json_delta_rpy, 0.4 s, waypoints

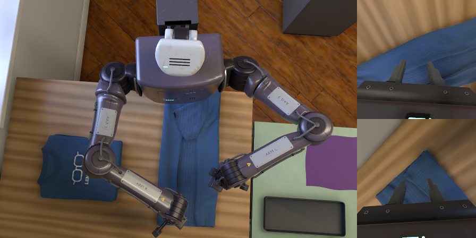R 606 -55 902, 26 -4 -96, -65 -75 -14, 46. L 446 134 902, 2 -11 -99, 84 -54 8, 46. Base. Camera 361 -26 2074, -14 2 -99, 5 100 1

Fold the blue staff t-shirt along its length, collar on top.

{"right": {"position": {"x": 19.4, "y": -33.6, "z": -8.2}, "rotation": {"roll": 3.3, "pitch": 8.1, "yaw": -25.6}}, "left": {"position": {"x": 105.4, "y": -4.9, "z": -9.4}, "rotation": {"roll": -3.1, "pitch": 4.1, "yaw": 13.9}}, "base": {"forward": 0.2, "left": 0.0, "turn_left": 0.0}}
